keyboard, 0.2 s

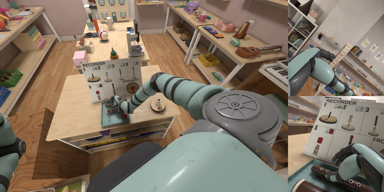R -233 667 436, -66 75 9, -19 -27 94, 31, tips 13 17 104, 18 61 105, 3 62 105. L -495 34 216, -60 -1 80, 80 6 60, 81, tips 13 10 103, 18 -89 104, 3 -89 105. Base. Head -33 52. Camera 1498, 1 80 60, 100 -1 0

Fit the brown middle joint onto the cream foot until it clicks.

R> a7 f19 L> a1
